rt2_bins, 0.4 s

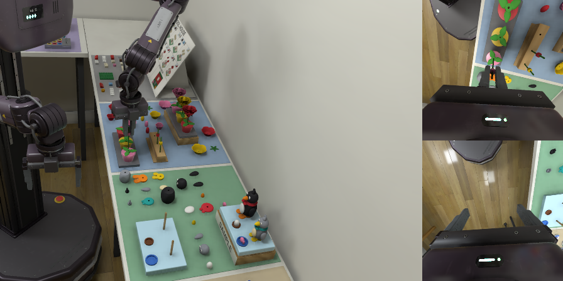R 389 -224 174, 0 0 -100, 71 71 0, 110. L 355 132 134, 0 0 -100, 54 84 0, 11. Base. Camera 1048 -773 975, -32 74 -59, 85 49 16

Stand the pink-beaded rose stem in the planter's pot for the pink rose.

0 128 128 128 128 128 128 0 128 128 121 128 128 128 235 128 128 128
